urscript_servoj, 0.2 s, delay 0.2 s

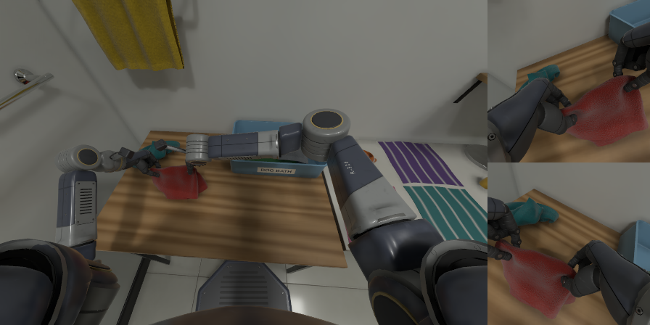R joints -10 86 -101 73 59 -59 100, 473 207 98, -16 33 -93, 99 6 -15, 0, tips 15 37 123, 16 59 124, 7 45 63, -10 43 56, -22 42 51. L joints 75 39 -55 98 57 -86 1, 466 335 94, -8 -34 -94, -100 2 7, 1, tips 15 -35 124, 16 -57 125, 6 -45 62, -10 -43 56, -22 -42 51. Torso joints 501. Base. Head 0 52. Camera 109 2 615, 61 0 -79, 0 -100 0
servoj([-0.1714, 1.5018, -1.7658, 1.2796, 1.0341, -1.0267, 1.7394]) # right
rq_move(254) # right
set_thumb([0.015, 0.037, 0.123]) # right
set_index([0.016, 0.059, 0.124]) # right
set_middle([0.007, 0.045, 0.063]) # right
set_ring([-0.010, 0.043, 0.056]) # right
set_little([-0.022, 0.042, 0.051]) # right
servoj([1.3166, 0.6767, -0.9520, 1.7018, 0.9940, -1.5072, 0.0186]) # left
rq_move(251) # left
set_thumb([0.015, -0.035, 0.124]) # left
set_index([0.016, -0.057, 0.125]) # left
set_middle([0.006, -0.045, 0.062]) # left
set_ring([-0.010, -0.043, 0.056]) # left
set_little([-0.022, -0.042, 0.051]) # left
set_torso([0.501])
set_base([0.000, 0.000, 0.0000])
set_head([0.0003, 0.9083])

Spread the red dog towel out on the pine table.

servoj([-0.1332, 1.5937, -1.7521, 1.4584, 0.9370, -1.1619, 1.9124]) # right
rq_move(255) # right
set_thumb([0.016, 0.045, 0.120]) # right
set_index([0.018, 0.049, 0.121]) # right
set_little([-0.021, 0.041, 0.051]) # right
servoj([1.2916, 0.7179, -0.9028, 1.8038, 1.0287, -1.5519, 0.1028]) # left
rq_move(255) # left
set_thumb([0.016, -0.046, 0.121]) # left
set_index([0.018, -0.045, 0.121]) # left
set_middle([0.006, -0.045, 0.063]) # left
set_ring([-0.010, -0.044, 0.055]) # left
set_little([-0.021, -0.041, 0.052]) # left
set_base([0.000, 0.000, -0.0005])
